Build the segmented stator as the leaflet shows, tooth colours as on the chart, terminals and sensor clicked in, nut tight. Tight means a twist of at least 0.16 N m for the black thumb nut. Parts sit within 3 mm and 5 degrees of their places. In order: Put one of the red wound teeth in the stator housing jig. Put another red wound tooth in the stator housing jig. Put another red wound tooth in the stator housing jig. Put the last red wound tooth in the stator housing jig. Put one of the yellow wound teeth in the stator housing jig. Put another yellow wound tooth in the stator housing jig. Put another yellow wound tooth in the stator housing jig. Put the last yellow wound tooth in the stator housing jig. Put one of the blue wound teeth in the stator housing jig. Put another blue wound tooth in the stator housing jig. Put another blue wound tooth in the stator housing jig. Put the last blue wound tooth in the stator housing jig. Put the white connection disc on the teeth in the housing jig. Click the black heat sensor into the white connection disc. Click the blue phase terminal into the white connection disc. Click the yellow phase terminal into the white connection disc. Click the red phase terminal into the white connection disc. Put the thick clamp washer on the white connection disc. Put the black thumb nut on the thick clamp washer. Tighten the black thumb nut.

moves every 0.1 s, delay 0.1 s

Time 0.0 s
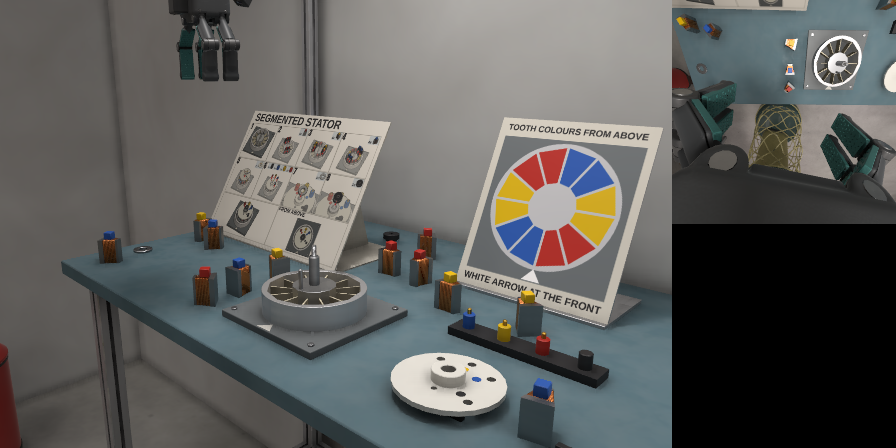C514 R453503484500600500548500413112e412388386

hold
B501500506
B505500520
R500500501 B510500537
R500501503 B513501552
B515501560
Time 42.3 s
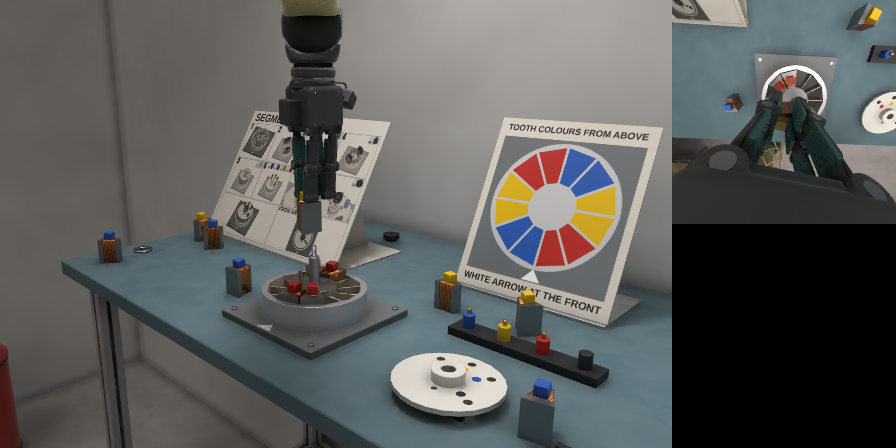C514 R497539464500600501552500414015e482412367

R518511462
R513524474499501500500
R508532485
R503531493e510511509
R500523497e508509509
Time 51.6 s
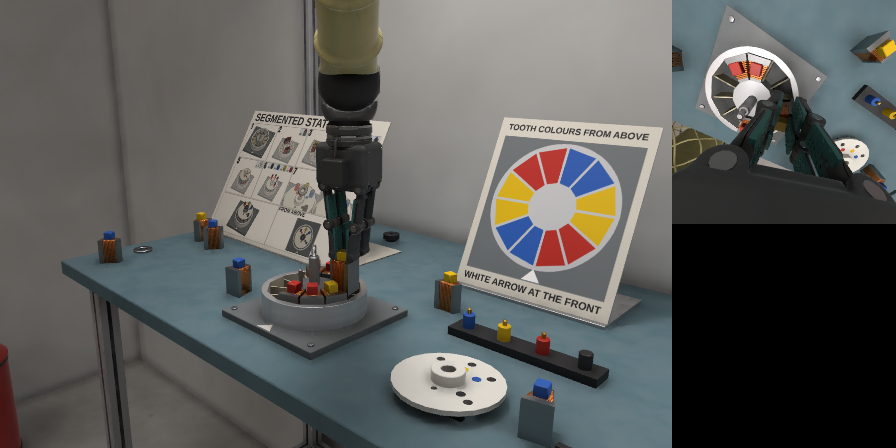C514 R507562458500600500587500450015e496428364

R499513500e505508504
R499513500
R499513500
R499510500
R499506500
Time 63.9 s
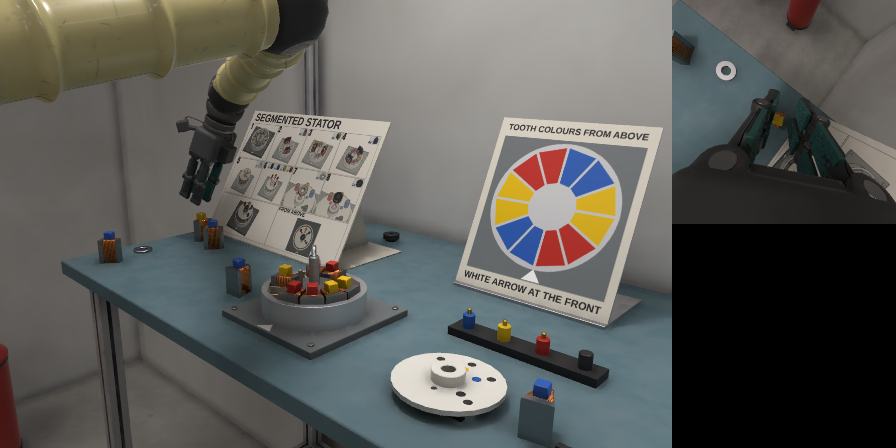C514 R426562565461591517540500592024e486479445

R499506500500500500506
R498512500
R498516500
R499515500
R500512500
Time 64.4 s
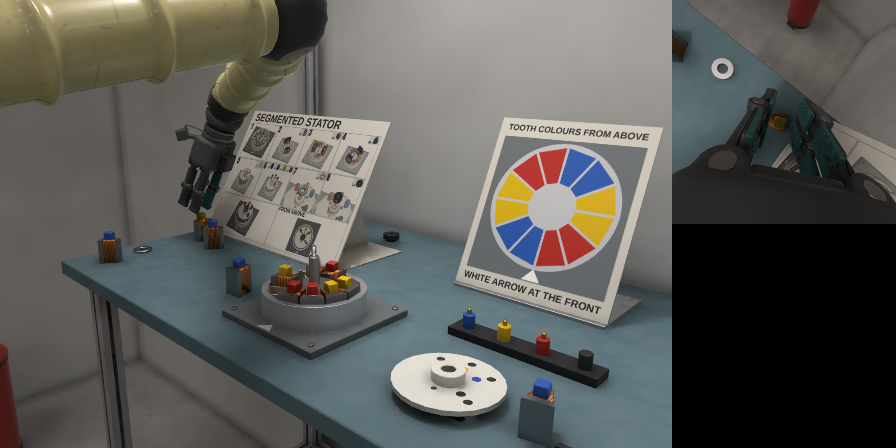C514 R425568565461591517539500592030e486482446

R500508500
hold
hold
hold
hold
R500500500500499500470
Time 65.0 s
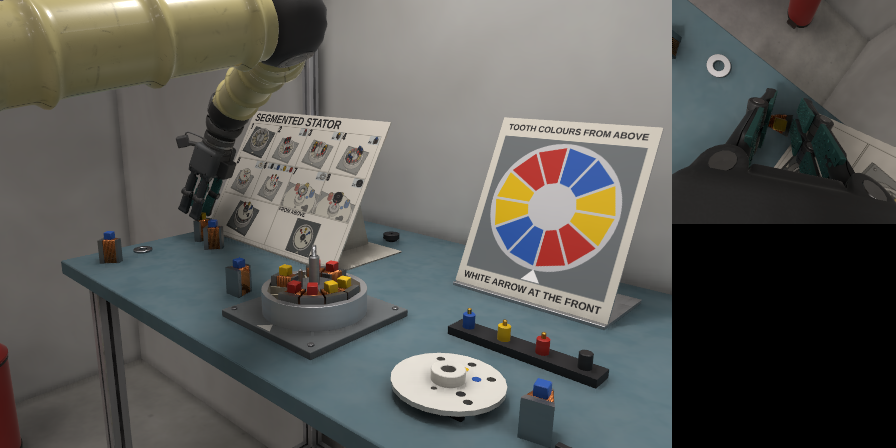C514 R425570565461591517540500592030e485483446

hold
hold
hold
R500498500
R500490499e502496496
R500478497e503490494
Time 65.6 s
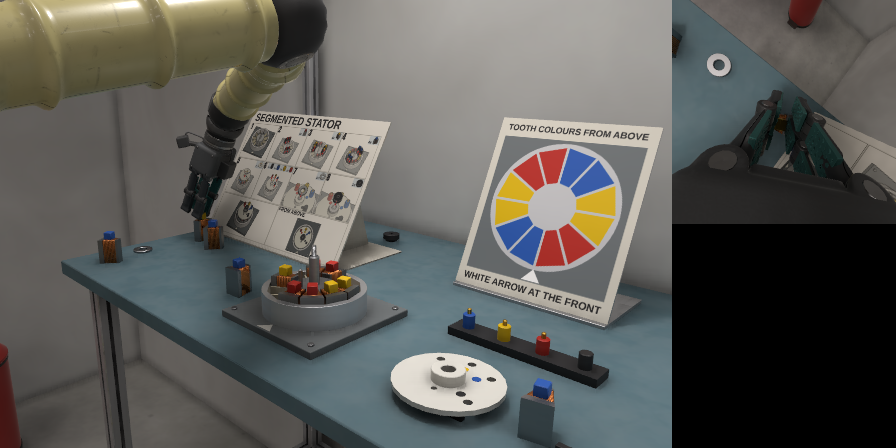C514 R425570565461591516539500592015e486483446

R502465488500499500500e506480488
R503458478500496500500e511476479
R507458466500492500500e517478470
R512464456500489500500e521483465
R516470449499486500500e524488459
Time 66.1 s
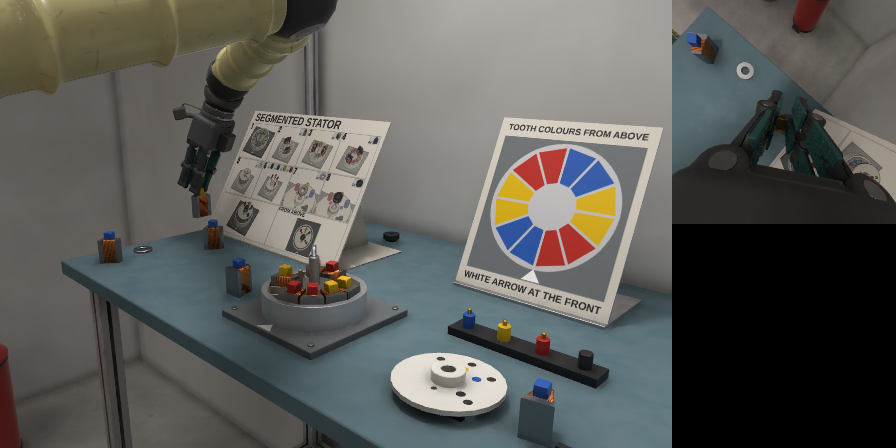C514 R428551553460591514532499595015e493472433

R519475445499483500500e524493457
R522480443499483501500e523496457
R525485443499483501500e522499456
R528489444499483500500e521502455
R530492444499482500500e519504455
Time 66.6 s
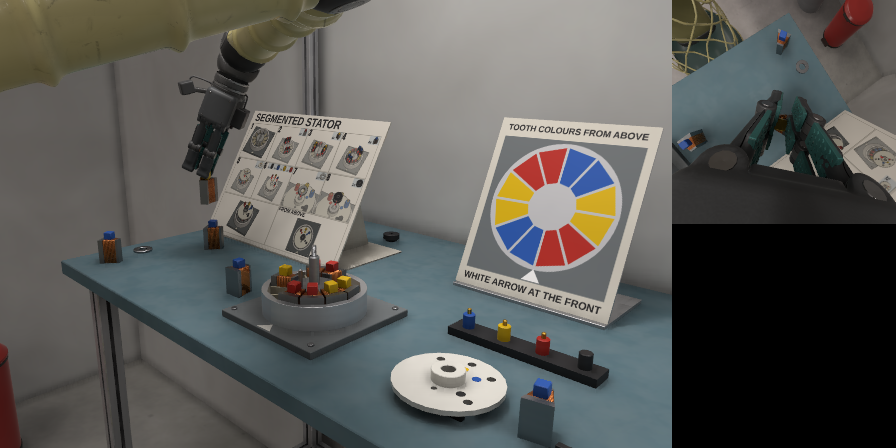C514 R440541524458591502503499600015e506470408

R532494446499482500500e517504454
R534496447499483500500e514505457
R537499448499483500500e513507456
R539502450499483500500e511508458
R541505452499483500500e509508460
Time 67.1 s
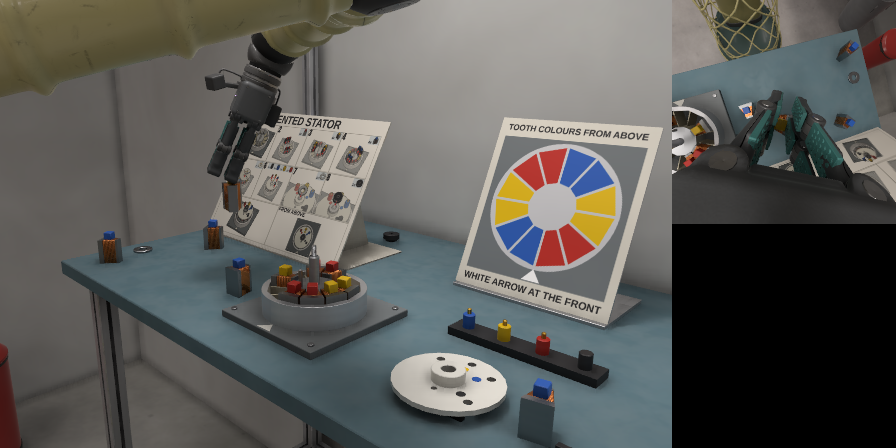C514 R459539495460591489472499596015e514473384

R541508454499484500500e508511461
R541512459499487500500
R538515465499491500500
R531519475499495500500
R522521483499497499500
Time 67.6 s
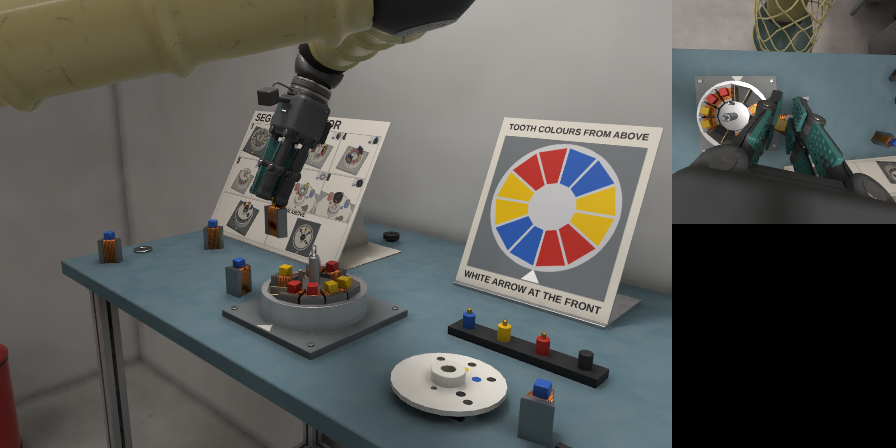C514 R482546473463590479451500587015e518478366

R512519491e502511494
R504515497
R500509500
hold
R499500500
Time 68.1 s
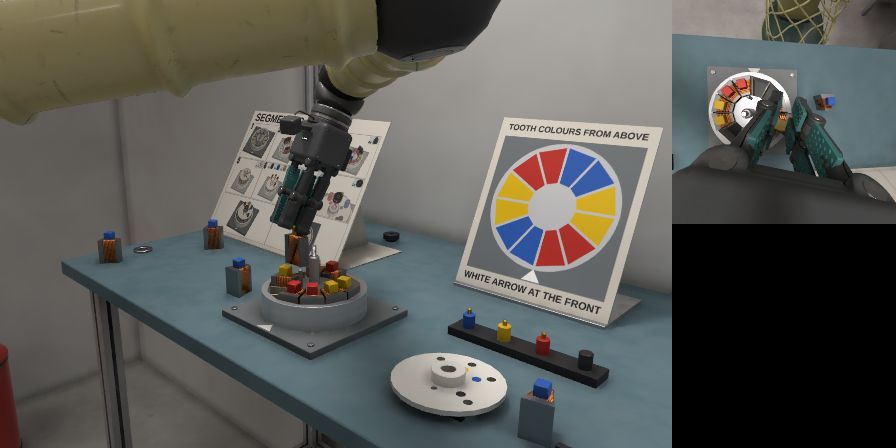C514 R485553471464591478450501586015e518482365

hold
hold
hold
R500504500500500501500
R500510501
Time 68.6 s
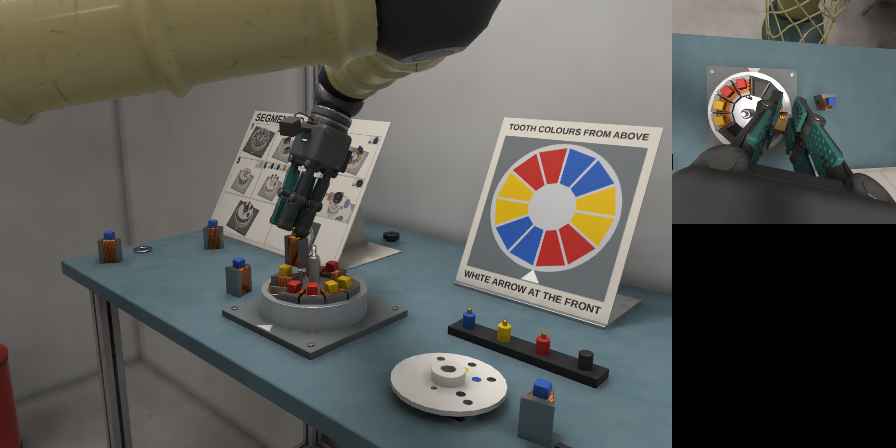C514 R485554471463591478450500586015e518482365

R500514501
R499513501
R499512500
R499513500
R499514500e501508501
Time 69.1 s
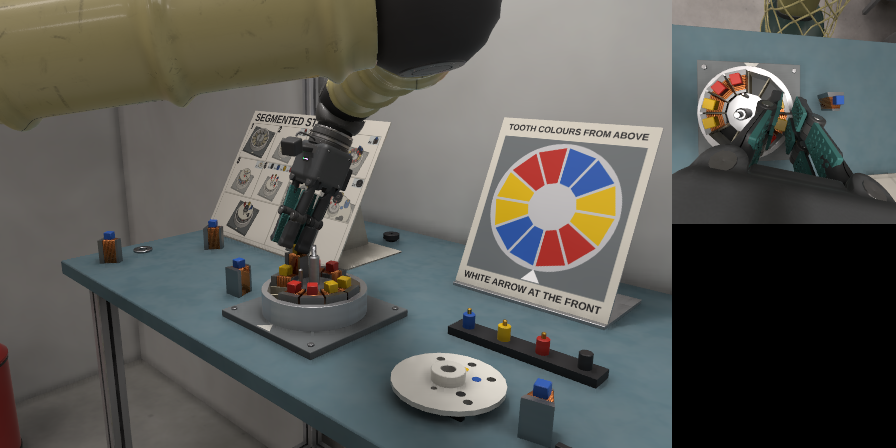C514 R485562471463590478450500586015e519485366

R499513500e501509501
R500510500
R499507500
R499504500
hold
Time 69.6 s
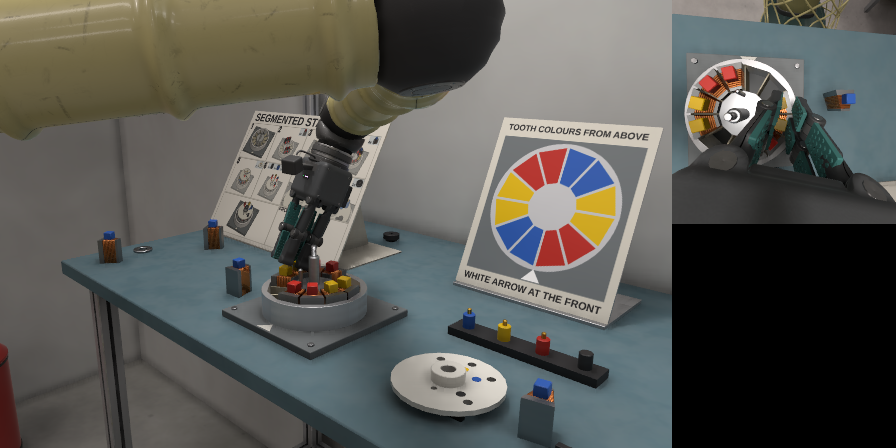C514 R485567471463590478450500586015e519488366

hold
R499501500500500500514
hold
hold
R500500500
hold
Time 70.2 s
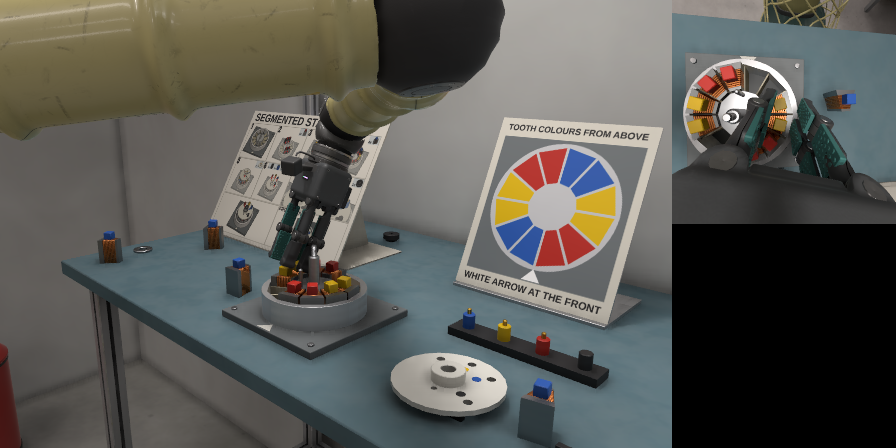C514 R485567471463590478450500586030e519488366

hold
hold
R499490501
R498481501
R490479506500499500500
R480481512500498500500e499494512
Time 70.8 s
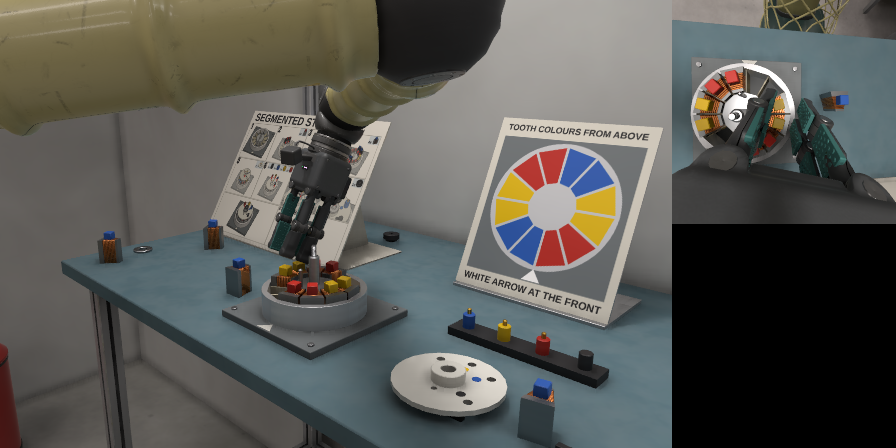C514 R483561471463590478449500586030e519485367

R465484521501495499500e498494525
R453487528501491498500e495490539
R446490531501487497500e492489549
R445492532502484497500e489490553
R445494531503482497500e486490555
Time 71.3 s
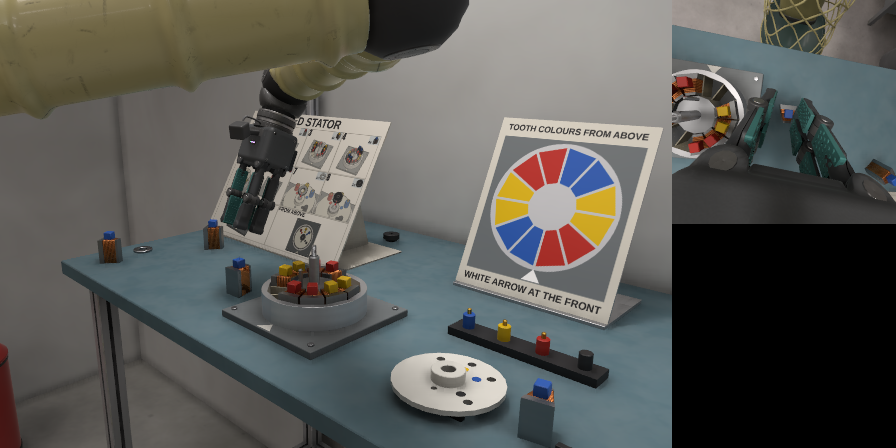C514 R459555485471592474433500575030e515480388

R445496531503482498500e484492554
R445497531503482498500e480495557
R445498531504482498500e477495556
R445500531504482498500e475496554
R446500531504482498500e472496553
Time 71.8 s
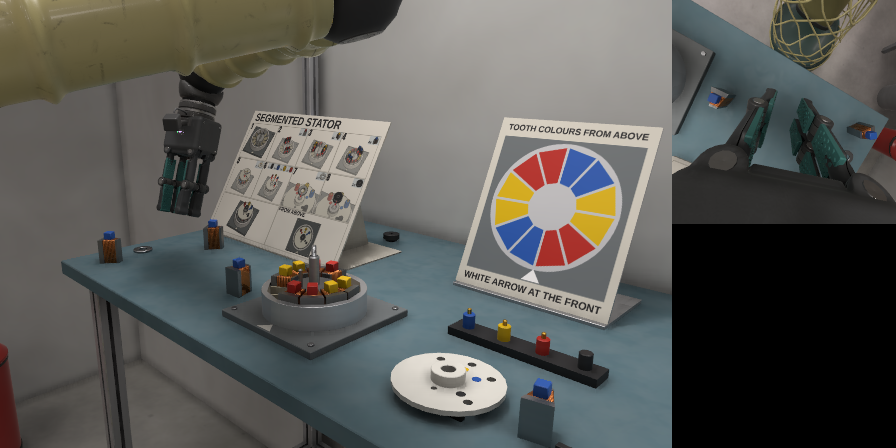C514 R426554503486595472410500545030e503477419

R446502531504482498500e469499553
R447504531504482499500e467501551
R449506530504485500500e467503546
R453508528504488500500e468505541
R461510523502492500500e472507534
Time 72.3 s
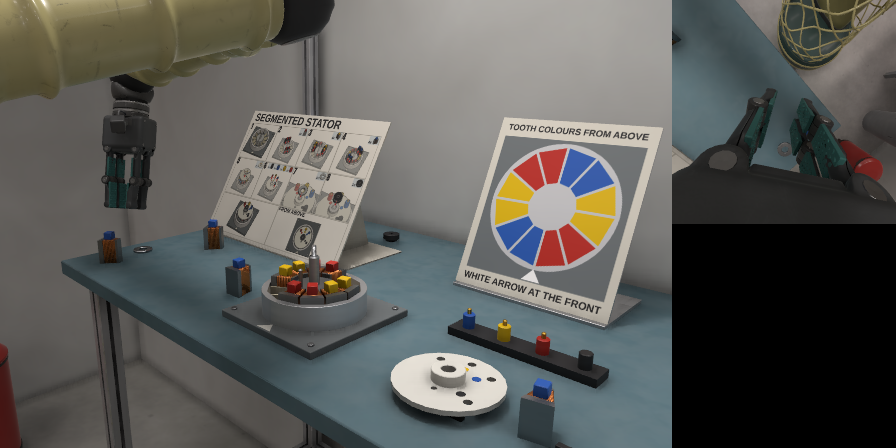C514 R401556517495597475402500519030e485477446

R470511518501496500500e478508526
R482512511e486507516
R491512505501500500500e494508508
R497508502
R499504501
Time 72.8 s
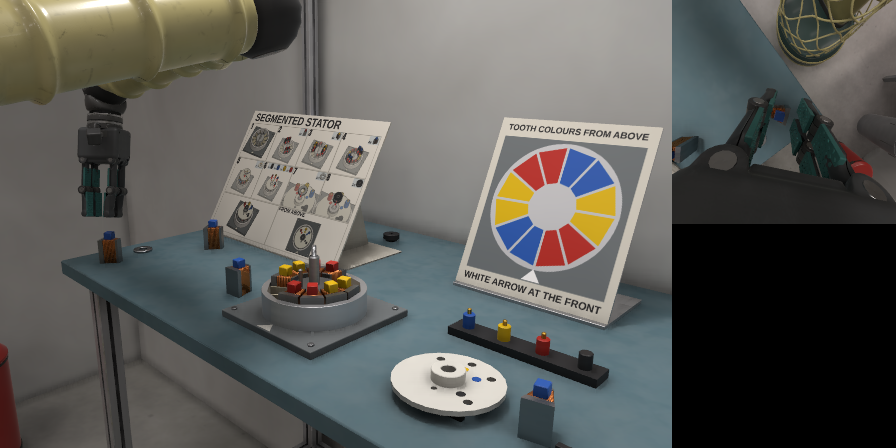C514 R391562523497597475401500515030e477481454

hold
hold
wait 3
R501500500
hold
hold
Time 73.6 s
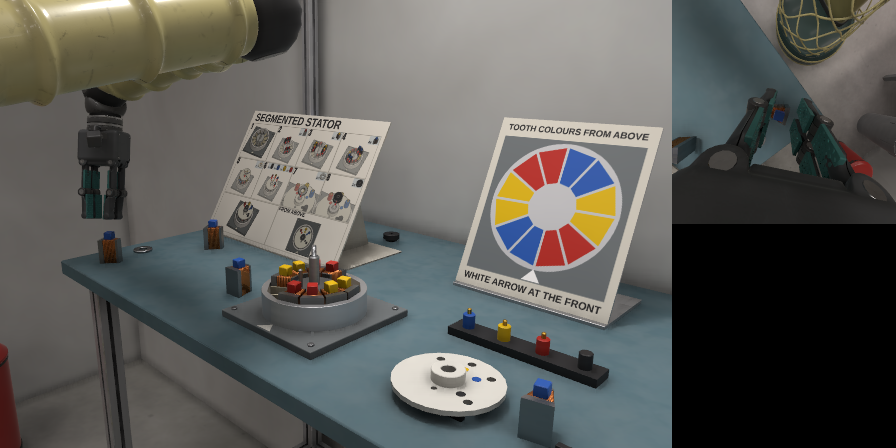C514 R391562523496597476401500516030e477481454

hold
R500506499
R500513498
R501516498
R501515499
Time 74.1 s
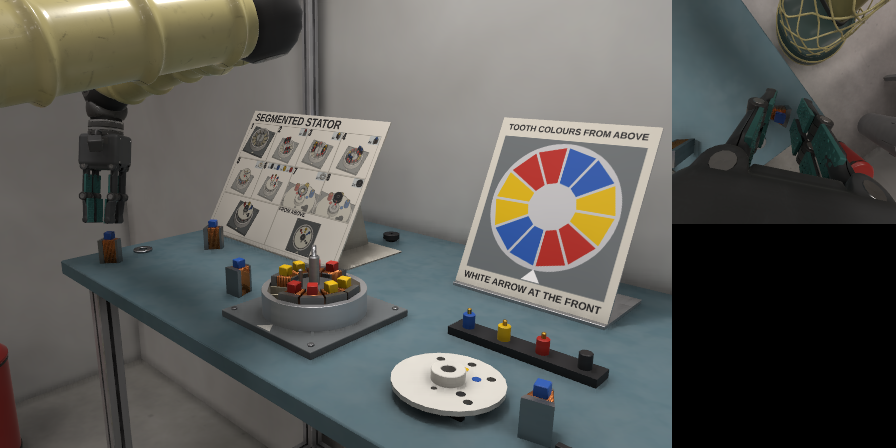C514 R391566523496597476401500516030e477483454

R500512500e501510501
R499508500e502509500
Re501504500
R500501500
hold
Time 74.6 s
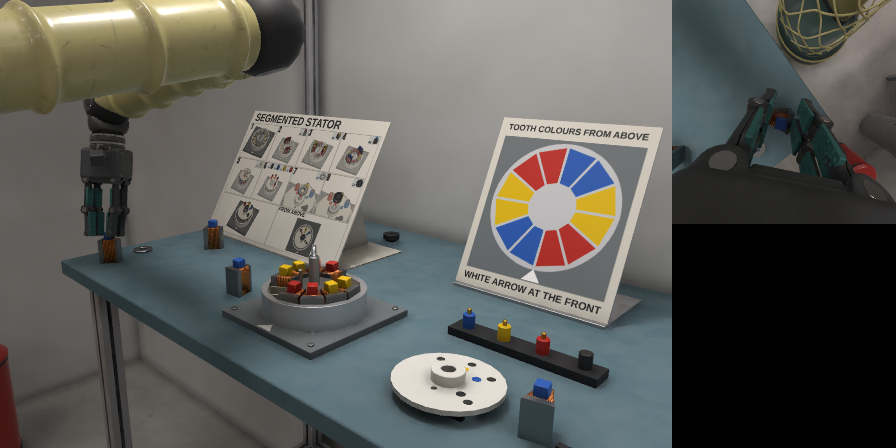C514 R392571522496597476401500516030e478486455

hold
R500500500500500500470
hold
hold
hold
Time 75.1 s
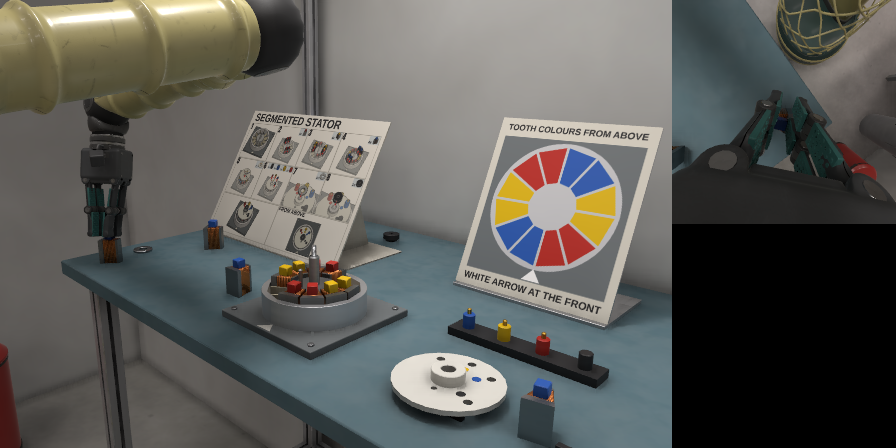C514 R392571522496597476401500516015e478486455

R500498500
R502492500
R506484499501501500500
R519478495501504500500
R533476491500508500500e522488474
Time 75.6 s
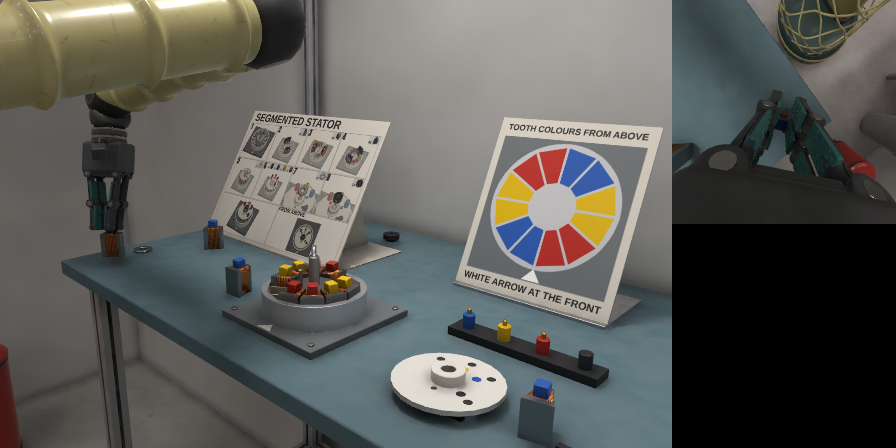C514 R395565522496597477402500518015e480482451

R545476488500518500500e530489463
R551478485500527500500e533488456
R550480484500534501500
R547482483500539501500
R546484483499542500500e527487449
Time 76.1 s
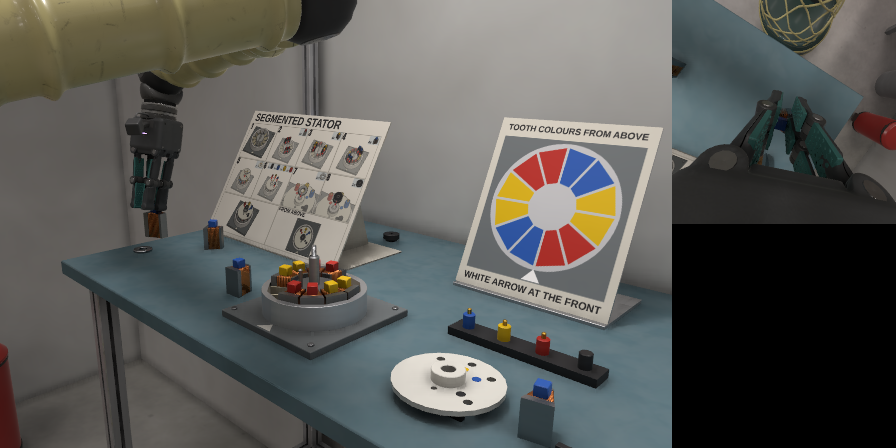C514 R421554514484597482424499565015e498475427

R546485483499542500500e524487448
R546486482500541500500e522488446
R546486480500541499500e519487445
R546487479500541500500e516487444
R547488478500541500500e512487445
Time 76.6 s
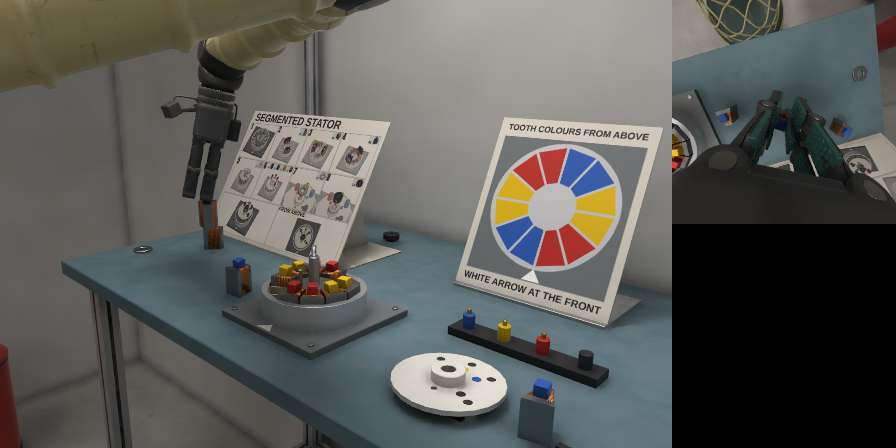C514 R446547505476597499493500600015e510468398

R547490477500541500500e509488445
R546490475500541499500e506488446
R546490474500541499500e504488446
R546491472499541500500e501488449
R547494470499542500500e499490450
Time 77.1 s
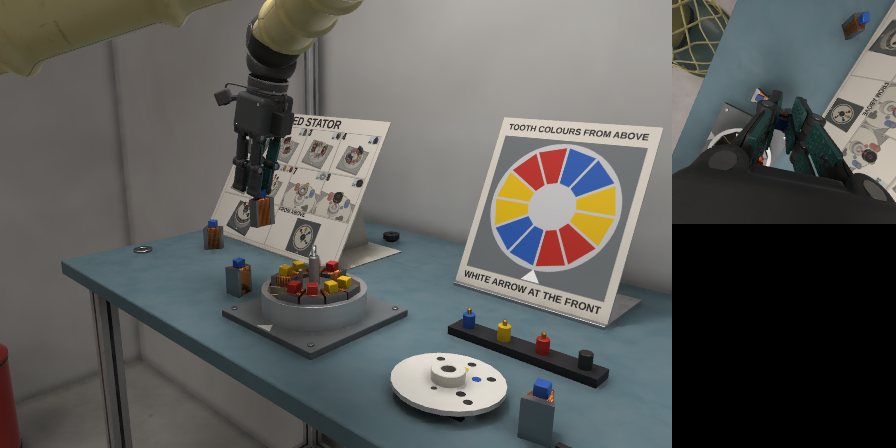C514 R472543491482597516565500576015e513462368

R546495469500542500500e497492451
R546497466500541500500e496495452
R546500463500538500500e495498453
R543505463499531499500e496504457
R537509465499523499500e497510462
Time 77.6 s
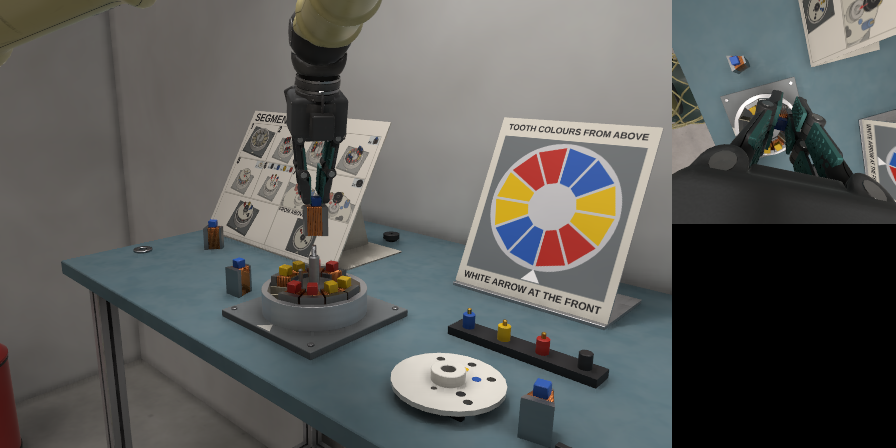C514 R498543473496597525599500514015e512461341

R528516472499514500500
R518520480499506500500
R508520490499502499500
R502516497
R499508500
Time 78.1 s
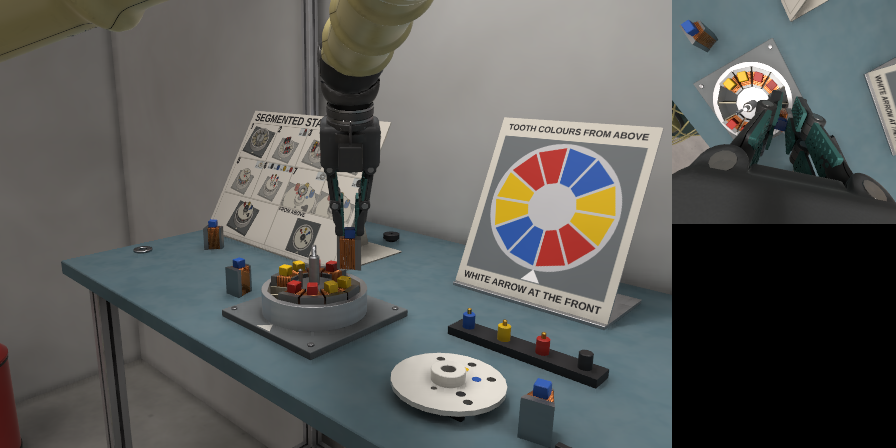C514 R507553464500597524600500501015e512467333

R499502500
hold
hold
R499499501
hold
hold
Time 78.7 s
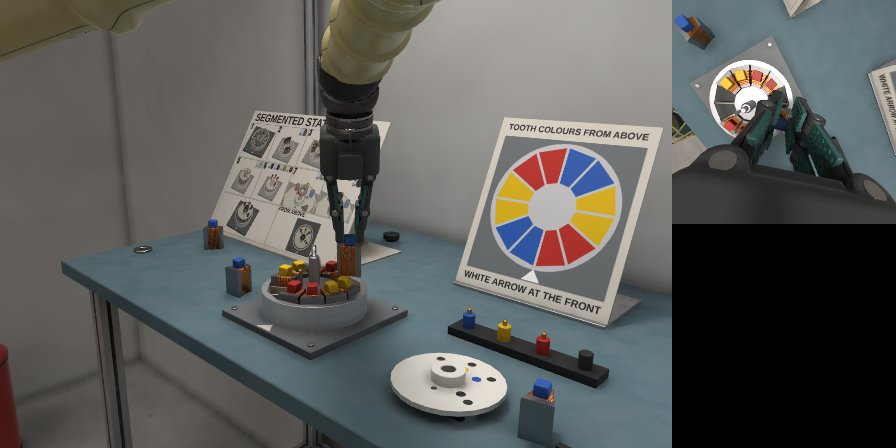C514 R507554464500597524600499501015e512467333

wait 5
R498504501500500501500
R498509501
R499513501
R499513501
R499513500500501500500e503508501
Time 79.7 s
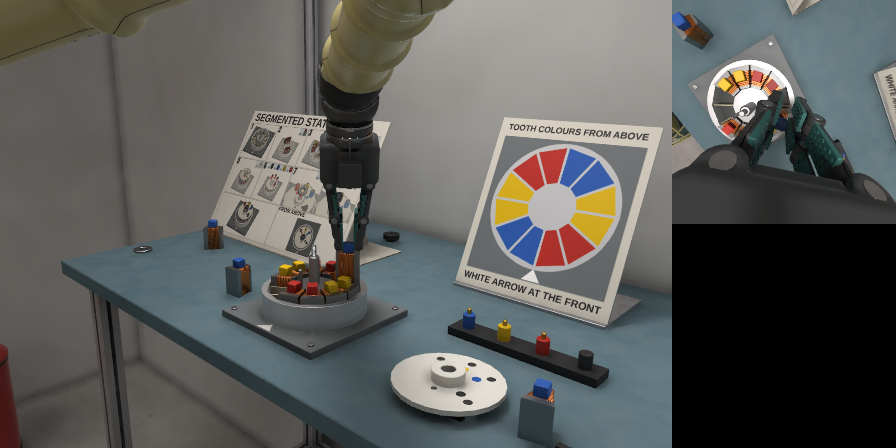C514 R506558464499597524600501501015e513468335

R499513500
R499514499
R499513500
R499510500
R499507500
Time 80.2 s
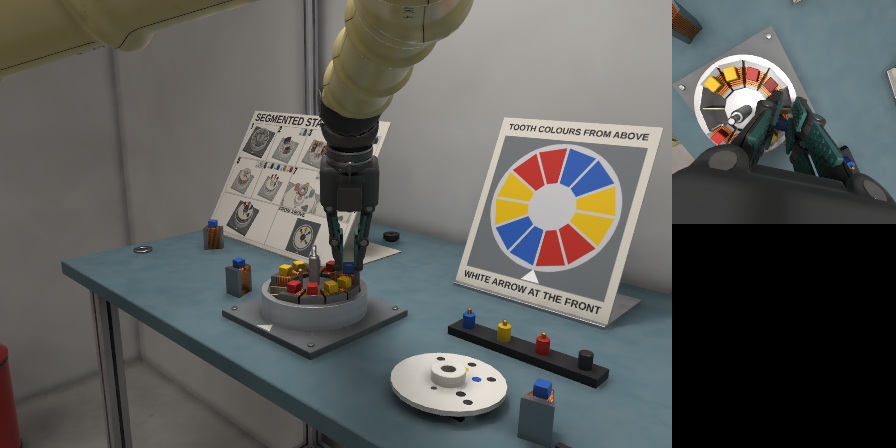C514 R506566464500597524600500500015e514471336

R498503500
hold
hold
R499499500500500500514
R499499500500500500511
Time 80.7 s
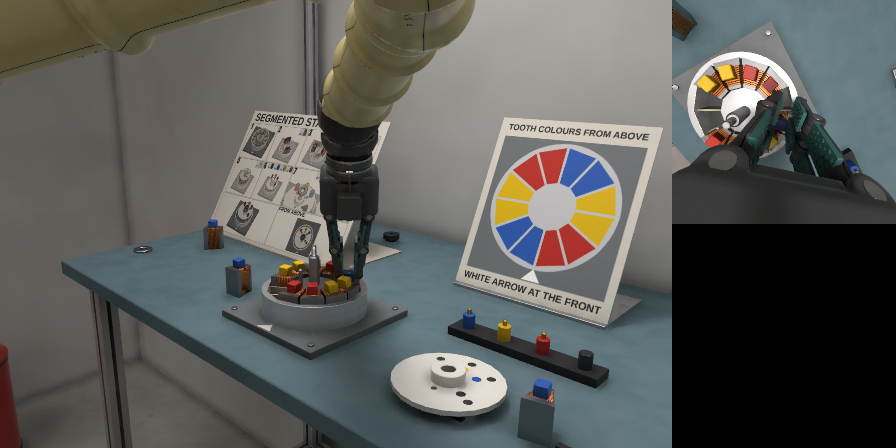C514 R506568464500597524600500500015e514471336

hold
hold
hold
hold
R499491500
R500483499
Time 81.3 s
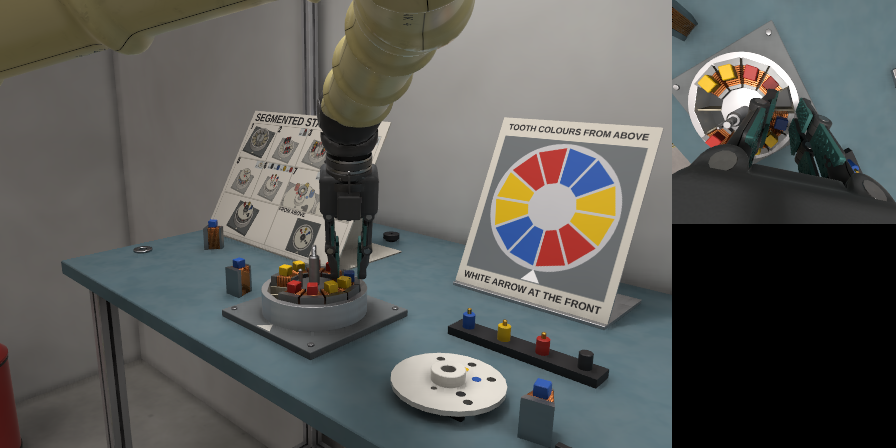C514 R506567464500597524600500500027e514471336

R505479491500499500500
R511481481500497500500e495505474
R519484467500492500500e492512460
R525487456499486500500e489516453
R528490451499481500500e487519451
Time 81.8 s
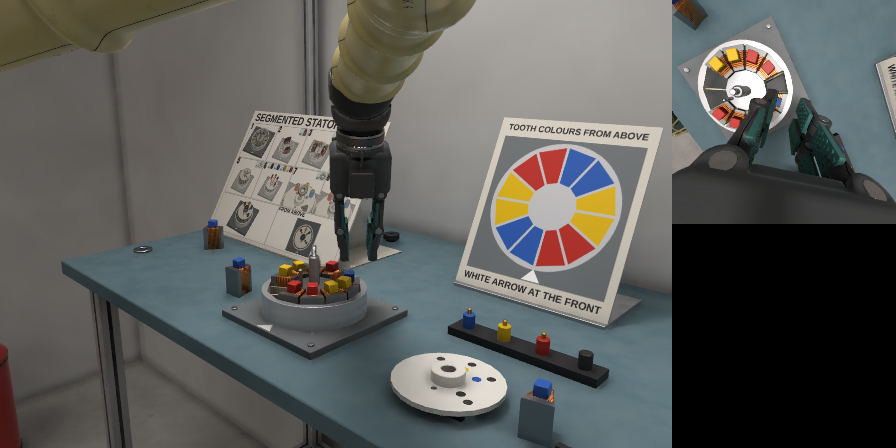C514 R513557453498597524600500509027e510474319

R529492450500477500500e486521454
R529495449499476500500e485520457
R529496448499476500500e485519463
R529498448499476500500e486520468
R529500448499476500500e487520472
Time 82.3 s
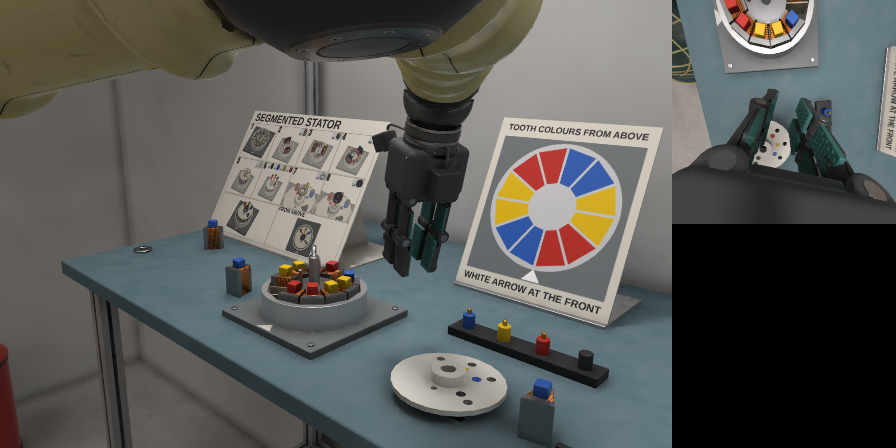C514 R529554426488597522587500549027e502485297

R530502447499476499500
R530503448499476499500
R527505452499479500500
R525507457499483500500
R521510465499489499500
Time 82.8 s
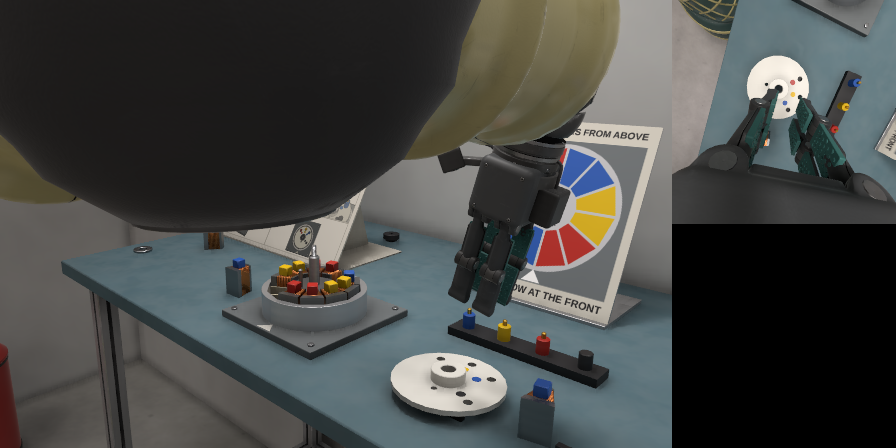C514 R545555399480597515560500580027e496494285

R516512472499494499500
R510512483
R504511492
R501507498
R499503501
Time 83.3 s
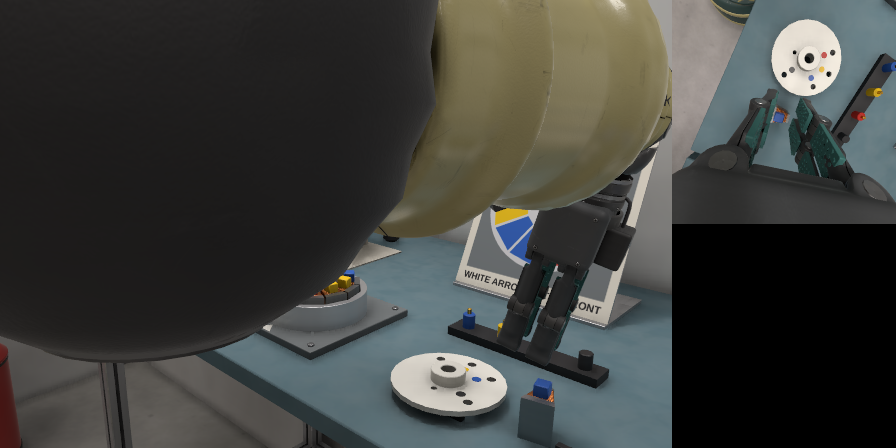C514 R552562388479597513553500585027e494496282

hold
hold
hold
hold
hold
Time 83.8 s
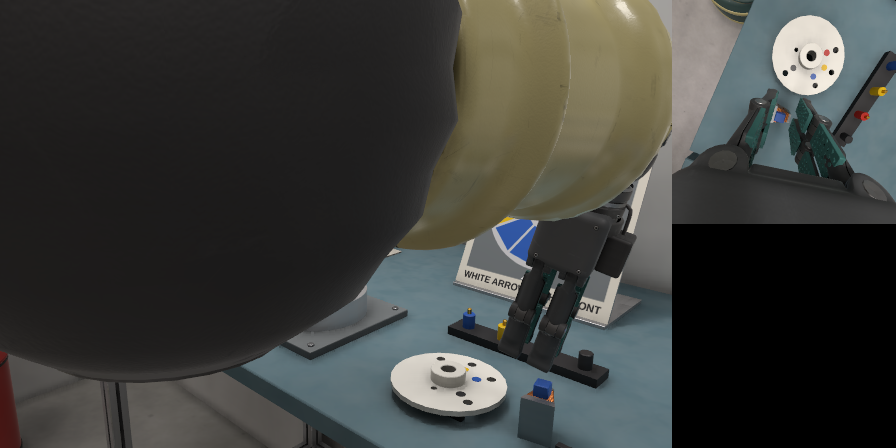C514 R552562388480597513553500585027e494496282

R499499502
R499499502
hold
hold
hold
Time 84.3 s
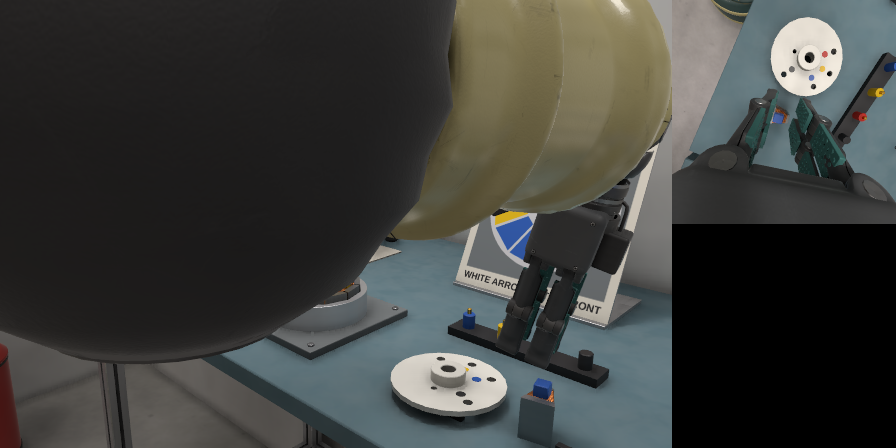C514 R552562389480597513553500585027e494496283

R500507498500500500503
R501514497
R501517498500501501500
R501517499
R500513500
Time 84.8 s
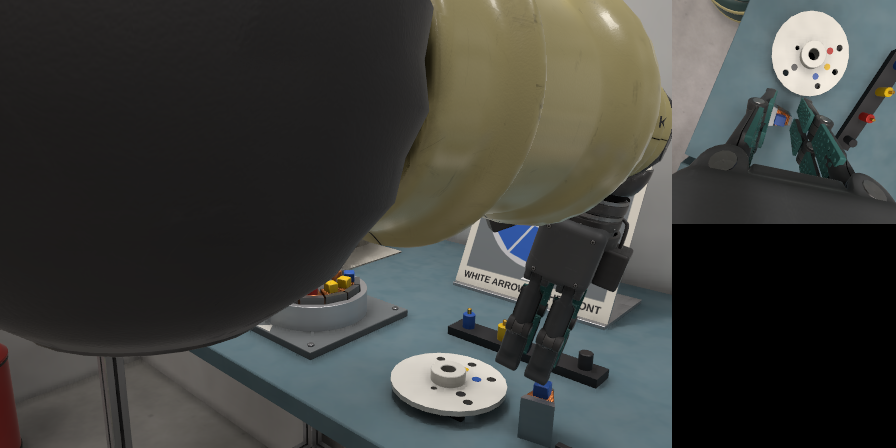C514 R552567388479597513554500584030e495497283

R498507501
R498502502
R498500502
hold
hold
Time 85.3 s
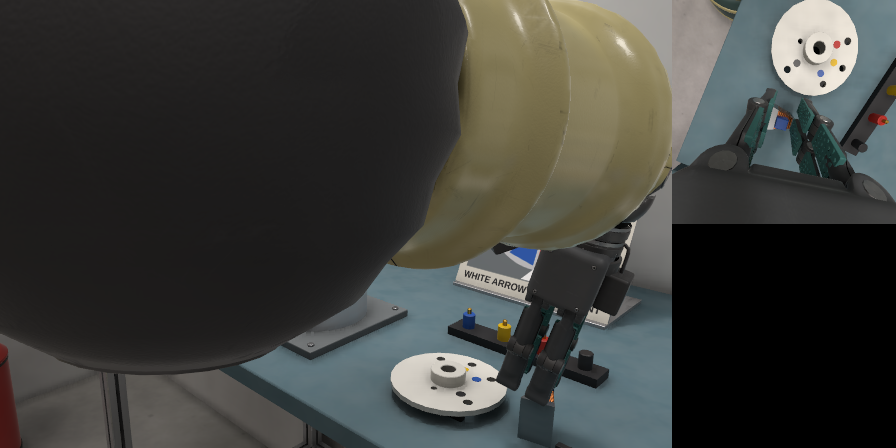C514 R552571388479597513554500584030e495497283

R499499501500500500470
hold
hold
hold
R499498500
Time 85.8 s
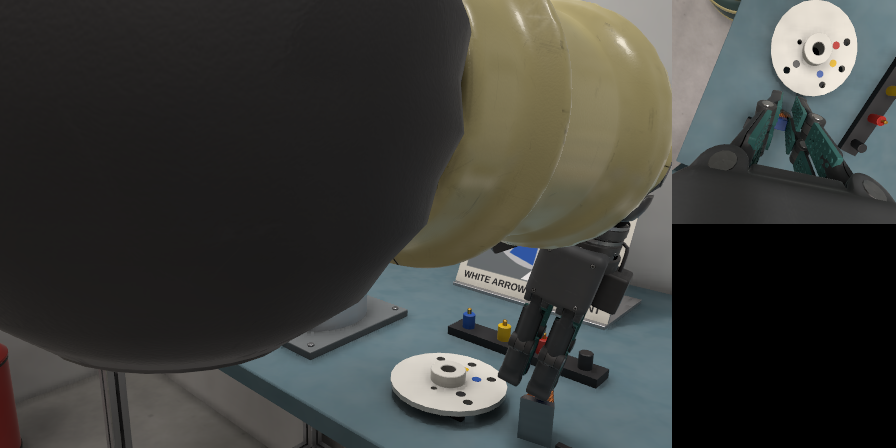C514 R552571388479597513554500584015e495497283

R498488501
R495476504
R485467514500501499500
R474463526499503500500
R464465537499506500500
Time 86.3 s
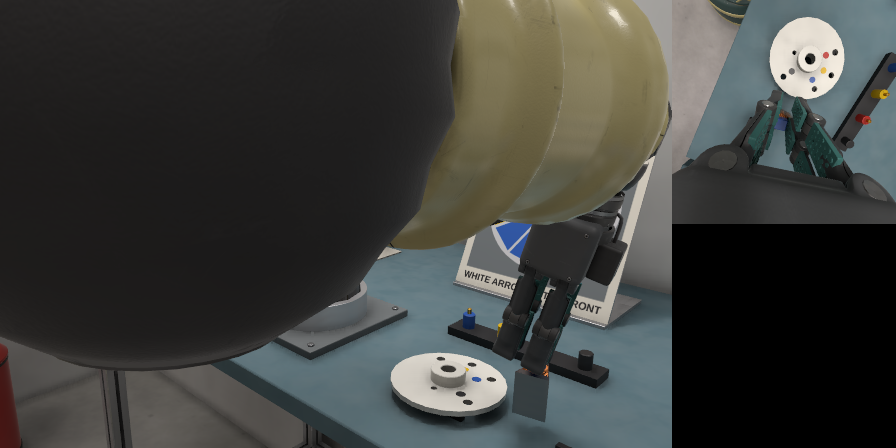C514 R548560392480597514555500583015e495495283

R458471544500509500500
R454477547500510500500e507490511
R452482548500510501500e509489515
R451487549500511501500e510486518
R452490548500511500500e511484522
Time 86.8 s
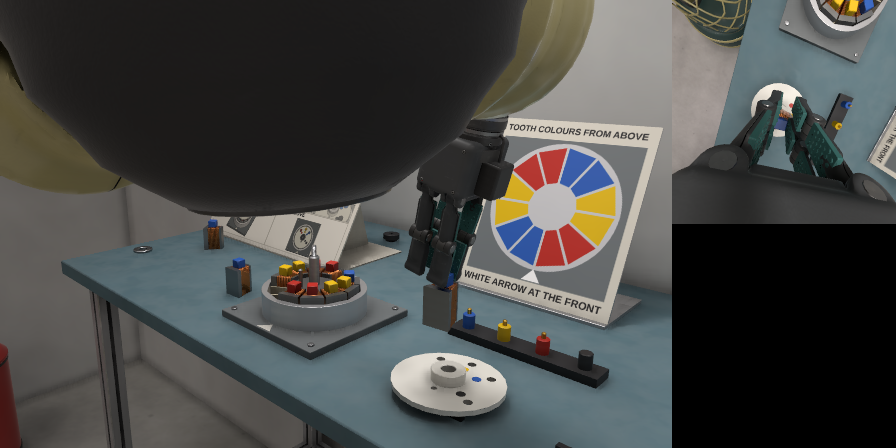C514 R525548414482597516569501573015e500486293

R452493547500511500500e511482523
R453495546501511501500e512482528
R455498545501510501500
R457501543501510501500
R459504540501509501500
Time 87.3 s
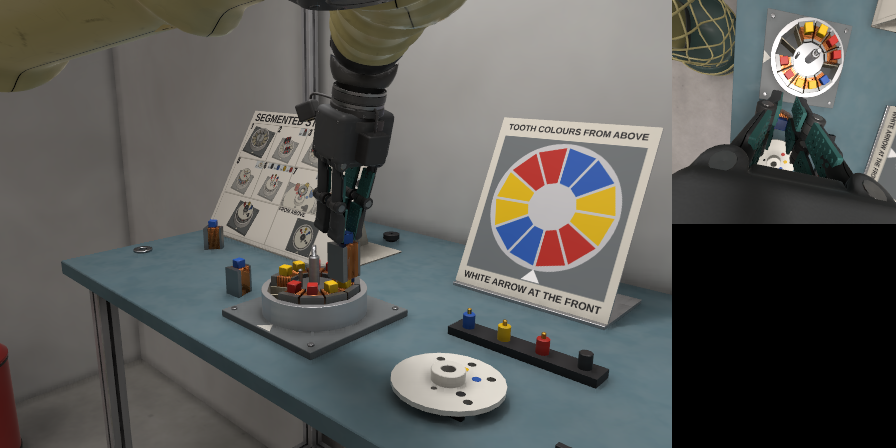C514 R498545440486597519582501558015e507474311

R461505538501506500500e511484542
R467508532500504500500
R476512523
R487514513
R495514505
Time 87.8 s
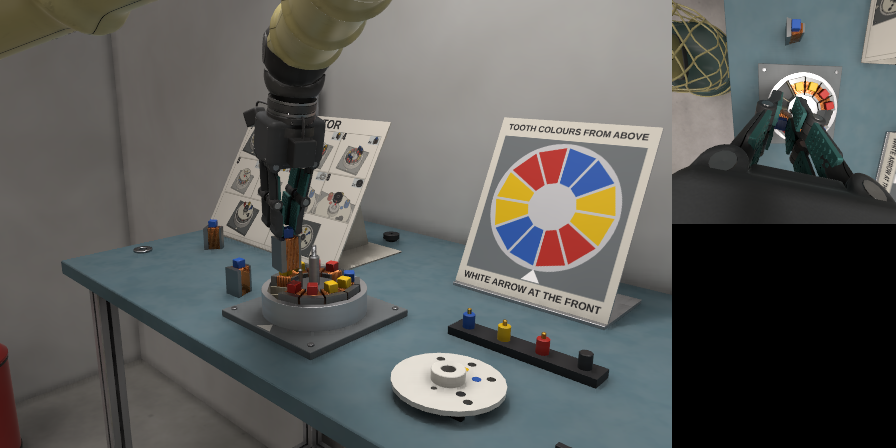C514 R482550456487597520586501551015e511467329

R499509501
R499504500
hold
hold
hold
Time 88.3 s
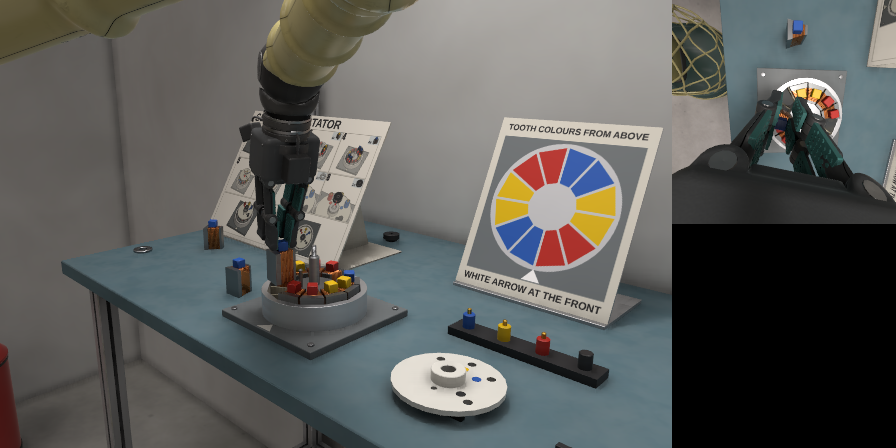C514 R481554456487597520586501550015e512468330

hold
hold
R501499499
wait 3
R500504501501500500500
R500510501
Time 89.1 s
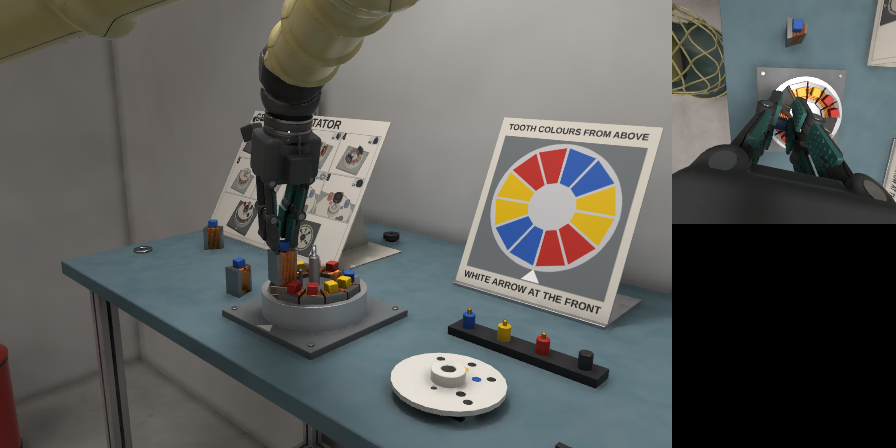C514 R481554456487597521586501551015e512468330

R500513500
R500513500
R499513500e502506503
R499514500e503509501
R500514500
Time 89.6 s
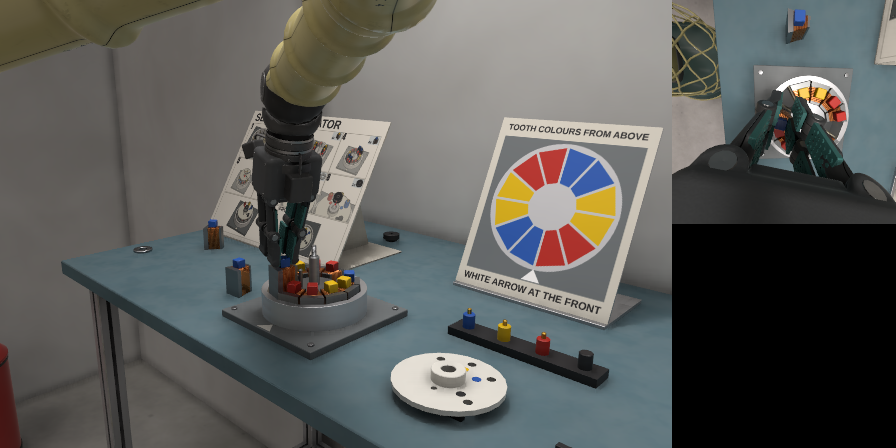C514 R481561456487597521586500551016e513471331

R501520500
R501522499
R502524499
R502525498
hold
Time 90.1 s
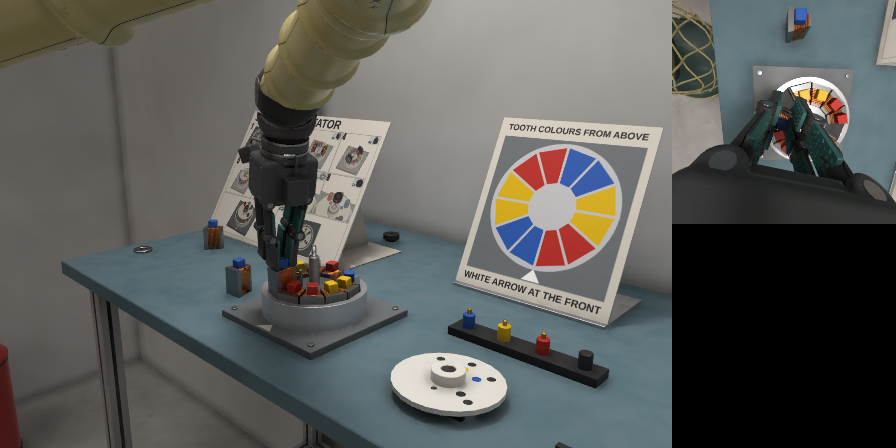C514 R481561457489597521586499551015e513470332

hold
R502519498
R502513498
R502508498
R502502499
